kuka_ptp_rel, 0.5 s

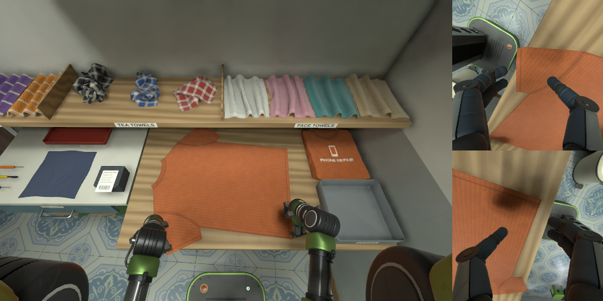R joints 15 -27 122 23 -62 144, 349 -256 135, 0 0 -100, -96 -28 0, 65, tips 0 -42 145, 12 40 146, -12 40 146. L joints -5 -37 127 -22 -56 -145, 293 238 135, 0 0 -100, 92 40 0, 65, tips 0 42 145, 12 -41 147, -12 -41 147. Torso joints 774. Base. Head 0 54. Camera 103 0 970, 58 0 -81, 0 -100 0

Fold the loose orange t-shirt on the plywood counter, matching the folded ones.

R: PTP_REL {A1 0.21, A2 -0.06, A3 0.24, A4 0.09, A5 -0.25, A6 -0.14}
R: GRIP(66.0)
L: PTP_REL {A1 -0.17, A2 -0.08, A3 0.28, A4 -0.06, A5 -0.25, A6 0.10}
L: GRIP(65.6)
SET_torso({t1 -45.2})
